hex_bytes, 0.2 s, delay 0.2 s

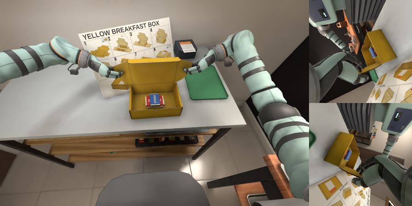R 148 380 459, -66 59 46, -57 0 -82, 19, tips 13 24 105, 18 56 105, 3 55 106. L -154 380 433, 58 59 57, -70 0 71, 19, tips 13 -24 105, 18 -56 105, 3 -55 106. Base. Camera 1403, 0 81 58, 100 -1 0

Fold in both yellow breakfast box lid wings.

800800800800800800EB68007FB7FB8007D88018007FA803800800800800800800EE28008047FB8008228018008017FE800800800
